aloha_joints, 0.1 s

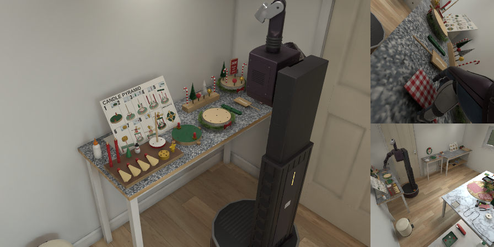R joints 39 63 -94 44 -3 45 33, 398 -469 802, 28 -13 -95, 44 90 0, 50, tips 13 -3 104, 13 82 105, 5 37 62, -8 34 56, -18 33 50. Torso joints 785. Base. Camera -744 1185 1949, 62 -54 -57, -66 -75 -1
[0.689, 1.093, -1.639, 0.760, -0.055, 0.784, 0.575, 0.62, 0.013, -0.003, 0.104, 0.013, 0.082, 0.105, 0.005, 0.037, 0.062, -0.008, 0.034, 0.056, -0.018, 0.033, 0.050, 0.785, 0.000, 0.000, 0.000]

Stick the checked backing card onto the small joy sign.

[0.690, 1.094, -1.639, 0.762, -0.056, 0.782, 0.575, 0.51, 0.013, 0.003, 0.104, 0.013, 0.076, 0.105, 0.005, 0.037, 0.063, -0.008, 0.034, 0.056, -0.018, 0.033, 0.051, 0.786, 0.000, 0.000, 0.000]
